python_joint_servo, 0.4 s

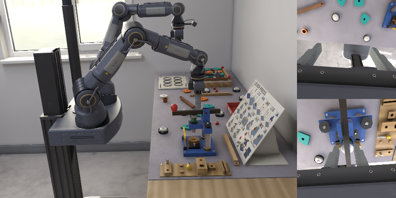R joints -18 46 -9 73 -15 66 18, 565 -127 227, 0 0 -100, -1 -100 0, 32. L joints -12 23 0 71 -20 91 12, 496 219 411, 0 0 -100, 0 -100 0, 110. Torso joints 579. Base. Camera 408 -1522 772, -5 94 -34, 100 4 -5
right.servo_j([-0.306, 0.795, -0.149, 1.281, -0.264, 1.152, 0.321])
right.gripper.move(0.032)
left.servo_j([-0.205, 0.398, -0.005, 1.231, -0.341, 1.583, 0.208])
left.gripper.move(0.110)
torso.move(0.579)
base.move(0.000, 0.000, 0.000)

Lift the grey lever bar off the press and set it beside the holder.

right.servo_j([-0.291, 0.831, -0.153, 1.315, -0.268, 1.079, 0.325])
